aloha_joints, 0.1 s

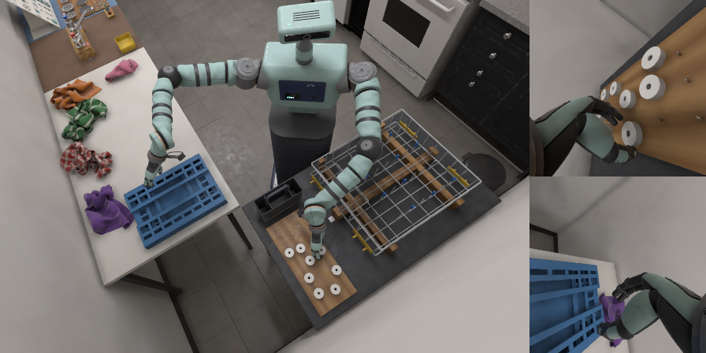R joints 86 93 -79 92 89 -81 61, 526 -534 1100, -12 -32 -94, 94 -34 0, 45, tips 13 10 105, 20 68 105, 6 68 105. L joints 88 27 -97 57 73 -66 74, 669 136 897, 3 35 -94, -100 8 0, 45, tips 13 -11 104, 20 -67 106, 5 -68 105. Torso joints 277. Base. Camera 948 67 2101, -43 -15 -89, -15 98 -10
[1.530, 0.480, -1.685, 0.992, 1.267, -1.159, 1.298, 0.55, 0.013, -0.011, 0.104, 0.020, -0.067, 0.106, 0.005, -0.068, 0.105, 1.495, 1.628, -1.386, 1.597, 1.554, -1.418, 1.073, 0.56, 0.013, 0.010, 0.105, 0.020, 0.068, 0.105, 0.006, 0.068, 0.105, 0.277, 0.000, 0.000, 0.000]

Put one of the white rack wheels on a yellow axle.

[1.516, 0.467, -1.687, 0.974, 1.252, -1.145, 1.298, 0.48, 0.013, -0.016, 0.104, 0.020, -0.063, 0.106, 0.005, -0.065, 0.105, 1.496, 1.628, -1.386, 1.598, 1.554, -1.419, 1.073, 0.56, 0.013, 0.010, 0.104, 0.020, 0.068, 0.105, 0.006, 0.068, 0.105, 0.277, 0.000, 0.000, 0.000]
